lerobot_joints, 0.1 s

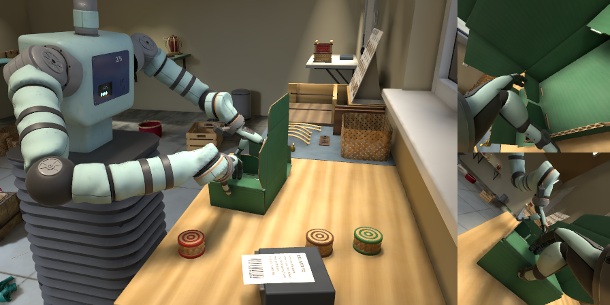R joints 40 49 -41 95 125 -55 -47, 476 -100 873, 7 43 -90, 13 89 44, 40, tips 13 9 105, 18 61 105, 4 63 105. L joints 49 31 -51 109 55 -120 117, 492 90 857, 3 1 -100, -98 -21 -3, 81, tips 12 29 92, 18 -109 90, 3 -108 92. Torso joints 246. Base. Camera 702 -930 1279, -25 90 -35, 96 26 -2
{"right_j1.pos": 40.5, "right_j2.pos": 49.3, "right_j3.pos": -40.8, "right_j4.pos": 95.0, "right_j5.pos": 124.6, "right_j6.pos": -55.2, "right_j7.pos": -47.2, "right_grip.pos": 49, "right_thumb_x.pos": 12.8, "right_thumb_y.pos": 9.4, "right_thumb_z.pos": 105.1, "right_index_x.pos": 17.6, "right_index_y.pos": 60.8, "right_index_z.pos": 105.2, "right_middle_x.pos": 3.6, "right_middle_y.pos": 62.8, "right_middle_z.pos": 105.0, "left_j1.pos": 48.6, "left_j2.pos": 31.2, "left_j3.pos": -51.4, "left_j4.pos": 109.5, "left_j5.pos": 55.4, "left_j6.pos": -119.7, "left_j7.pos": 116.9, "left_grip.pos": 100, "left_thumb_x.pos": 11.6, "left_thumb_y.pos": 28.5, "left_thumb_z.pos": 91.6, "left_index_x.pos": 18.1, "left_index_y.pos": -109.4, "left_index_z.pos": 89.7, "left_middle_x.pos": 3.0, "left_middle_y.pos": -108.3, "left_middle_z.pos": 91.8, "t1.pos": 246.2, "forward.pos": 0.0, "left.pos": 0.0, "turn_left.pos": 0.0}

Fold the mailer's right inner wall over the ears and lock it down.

{"right_j1.pos": 44.4, "right_j2.pos": 50.4, "right_j3.pos": -45.3, "right_j4.pos": 95.5, "right_j5.pos": 119.0, "right_j6.pos": -54.9, "right_j7.pos": -40.1, "right_grip.pos": 26, "right_thumb_x.pos": 12.7, "right_thumb_y.pos": 14.7, "right_thumb_z.pos": 104.1, "right_index_x.pos": 17.6, "right_index_y.pos": 56.8, "right_index_z.pos": 104.2, "right_middle_x.pos": 3.6, "right_middle_y.pos": 59.8, "right_middle_z.pos": 105.0, "left_j1.pos": 48.5, "left_j2.pos": 31.1, "left_j3.pos": -51.6, "left_j4.pos": 108.6, "left_j5.pos": 55.5, "left_j6.pos": -119.0, "left_j7.pos": 116.5, "left_grip.pos": 100, "left_thumb_x.pos": 13.0, "left_thumb_y.pos": 25.8, "left_thumb_z.pos": 93.5, "left_index_x.pos": 17.7, "left_index_y.pos": -105.3, "left_index_z.pos": 92.5, "left_middle_x.pos": 3.6, "left_middle_y.pos": -106.8, "left_middle_z.pos": 92.6, "t1.pos": 245.9, "forward.pos": 0.1, "left.pos": 0.0, "turn_left.pos": 0.0}
